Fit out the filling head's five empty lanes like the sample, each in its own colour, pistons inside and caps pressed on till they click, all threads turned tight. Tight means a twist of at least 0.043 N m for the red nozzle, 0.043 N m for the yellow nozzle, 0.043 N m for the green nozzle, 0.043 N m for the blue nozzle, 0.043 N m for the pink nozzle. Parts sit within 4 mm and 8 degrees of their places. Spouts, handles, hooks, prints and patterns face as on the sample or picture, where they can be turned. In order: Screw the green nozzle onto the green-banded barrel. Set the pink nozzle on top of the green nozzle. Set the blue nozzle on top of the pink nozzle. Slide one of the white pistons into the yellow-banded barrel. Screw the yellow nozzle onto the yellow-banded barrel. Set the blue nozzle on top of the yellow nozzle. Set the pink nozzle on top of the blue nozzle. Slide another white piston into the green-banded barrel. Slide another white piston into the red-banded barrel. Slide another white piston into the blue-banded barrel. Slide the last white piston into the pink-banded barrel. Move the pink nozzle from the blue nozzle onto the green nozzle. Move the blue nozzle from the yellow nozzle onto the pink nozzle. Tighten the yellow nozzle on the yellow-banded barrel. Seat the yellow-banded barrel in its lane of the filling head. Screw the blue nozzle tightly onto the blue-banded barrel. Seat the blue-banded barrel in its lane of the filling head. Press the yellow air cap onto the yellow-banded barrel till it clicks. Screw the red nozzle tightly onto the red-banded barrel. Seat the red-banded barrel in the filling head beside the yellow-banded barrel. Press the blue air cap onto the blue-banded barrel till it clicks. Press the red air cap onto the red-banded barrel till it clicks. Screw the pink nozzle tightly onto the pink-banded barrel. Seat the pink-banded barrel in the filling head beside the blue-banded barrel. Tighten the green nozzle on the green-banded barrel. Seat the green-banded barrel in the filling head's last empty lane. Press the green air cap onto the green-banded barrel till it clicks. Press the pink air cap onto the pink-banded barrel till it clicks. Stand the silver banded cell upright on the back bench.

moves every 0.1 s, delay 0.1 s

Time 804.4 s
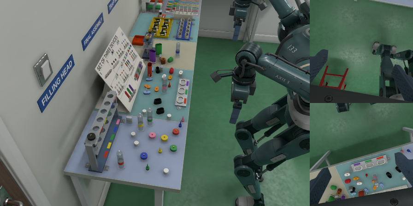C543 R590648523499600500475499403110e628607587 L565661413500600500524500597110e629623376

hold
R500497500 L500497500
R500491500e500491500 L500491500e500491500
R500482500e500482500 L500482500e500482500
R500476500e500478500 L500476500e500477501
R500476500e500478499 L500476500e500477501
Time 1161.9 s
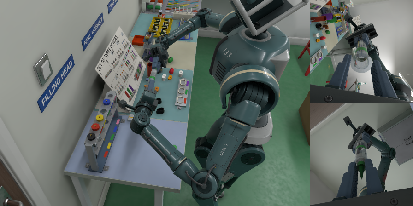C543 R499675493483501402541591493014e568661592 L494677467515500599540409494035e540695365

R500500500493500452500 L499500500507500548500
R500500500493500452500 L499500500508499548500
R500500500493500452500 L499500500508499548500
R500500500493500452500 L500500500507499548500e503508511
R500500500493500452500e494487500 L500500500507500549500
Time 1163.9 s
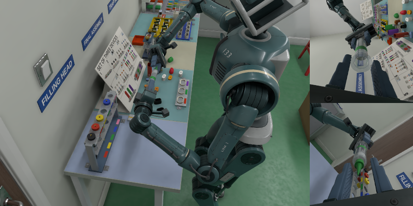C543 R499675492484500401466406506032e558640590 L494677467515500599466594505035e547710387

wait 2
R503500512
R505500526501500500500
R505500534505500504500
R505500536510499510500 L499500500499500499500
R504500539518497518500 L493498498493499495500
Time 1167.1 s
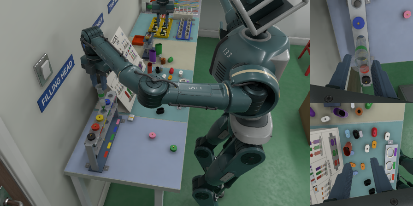C543 R510670584500600500600500500032e584624597 L444674455499600496587499450035e496632404

R500500500 L500522500
L500523500
L500526500
L500535500
L499535500e501514496
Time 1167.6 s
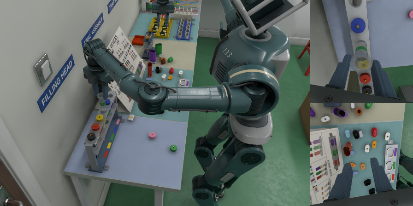C543 R510670584500600500600500500032e584624597 L444686455499600495587498450035e496638403

R500500500 L499533500
L499528500
L500524500
L500523500500500500510
L500521500500500499506
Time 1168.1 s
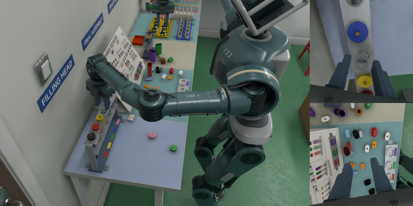C543 R511670584500600500600500500032e584623597 L444700455498600495587500450036e496644403

hold
hold
hold
hold
hold
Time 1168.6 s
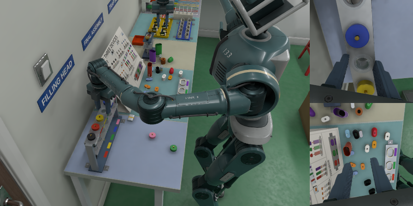C543 R510670584500600500600500500032e584624597 L444704455498600496587499450042e496647403

L506493498499500500478
L514486496
L527494493500500499500
L538509490501500499500e507506466
L544519489e509509465
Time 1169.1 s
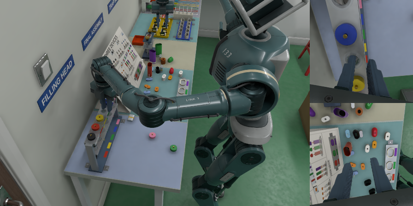C543 R510670584500600500600500500032e584624597 L453702453498600496587499450020e498647393

L545520489501500500500e510511468
L545520489e511512471
L545520489501500499500e512511473
L545520489e512510476
L545519489501500499500e512508478
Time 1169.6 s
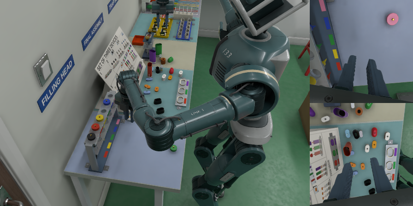C543 R510670584500600500600500500032e584624597 L475712448498600497587500450020e503652379

L544520489
L544520489501500499500
L544519490
L544519490501500499500
L544520489
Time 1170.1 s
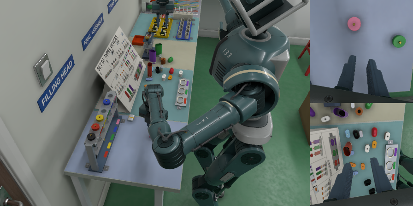C543 R510670584500600500600500500032e584624597 L500723442499600499587500450020e509657368

L542519490501500500500
L535515492
L526511494
L514506497500500499500
L504502499
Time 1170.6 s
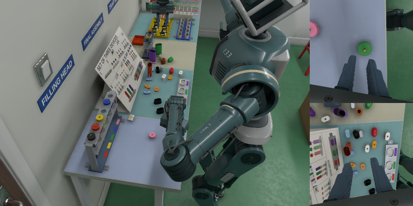C543 R510670584500600500600500500032e584624597 L521732436499600500587501450020e516664362

hold
hold
L499510501
L498519502
L499521501
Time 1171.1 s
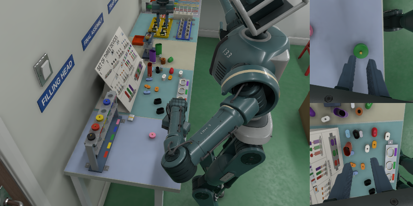C543 R510670584500600500600500500032e584624597 L521736437500600500587500450020e516666363

L499518501
L500516501e499504503
L500514500500499500480
L499508500
hold
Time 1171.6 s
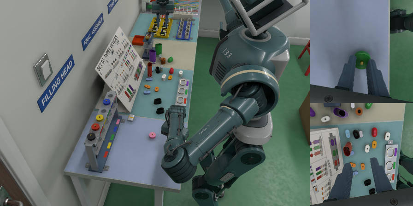C543 R510670584500600500600500500032e584624597 L521744437500600500587500451011e516669364

hold
hold
hold
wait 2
L498489501
L493477501
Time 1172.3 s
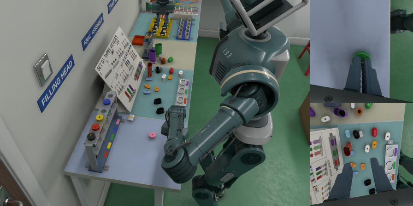C543 R510670584500600500600500500032e584624597 L521744437500600500587500451005e516669364

L481471504
L470472507
L463473508
L460473509
L460474509500501500500
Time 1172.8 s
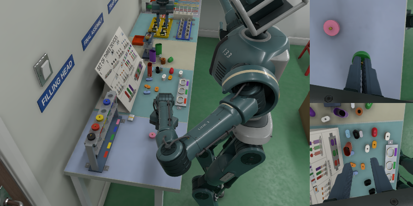C543 R510670584500600500600500500032e584624597 L506728440500600500587500451005e512661366

L459474509
L459474509
L460473510e488485515
L460473510e488484516
L459474510e488486519
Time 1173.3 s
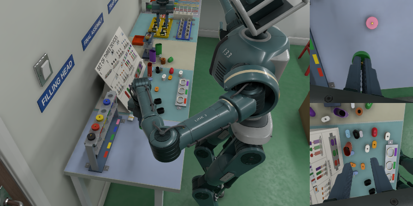C543 R510670584500600501600500500032e584624597 L484714446500600500587500450005e506654373

L459474509e489488520
L460474509e489486522
L461474509
L460473510
L459473510
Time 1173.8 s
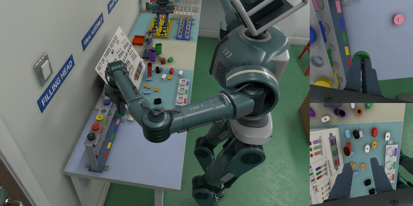C543 R510670584500600501600500500032e584624597 L461699451500600500587500450005e500646384

L461475509
L468480507
L477485505
L488492502
hold
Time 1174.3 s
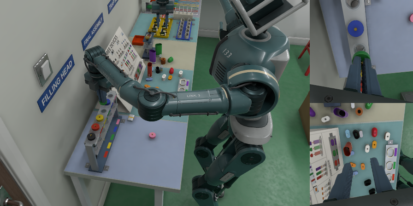C543 R510670584500600501600500500032e584624597 L445689455500600500587500450005e496640400

hold
L500501500
L499502500
L499511500
L500520499
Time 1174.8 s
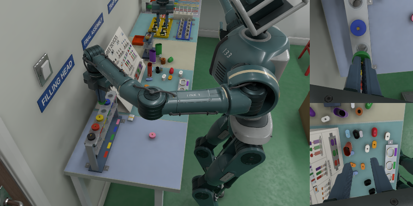C543 R510670584500600500600500500032e584624597 L444689455500600500587500450005e496640401

L500522499
L499519499
L499516500
L500515501
L500514501e500504501
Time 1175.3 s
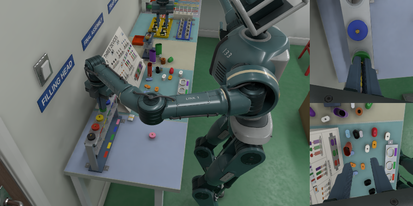C543 R510670584500600500600500500032e584624597 L444700455500600500587500450005e496645401

L500513500e500503500
L500517500e499506502
L500522500
hold
L500521500
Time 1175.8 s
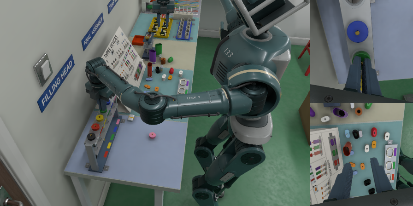C543 R511670584499600500600501500032e584624597 L444701455499600500587501450005e496645401

L500514500
L500506500
L500498500
L500492500
L501490500
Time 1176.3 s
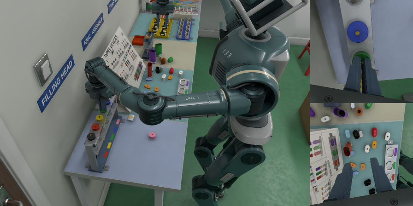C543 R510670584500600500600500500032e584624597 L444701455500600500587500450005e496645401

hold
L500499500
hold
hold
L500504500
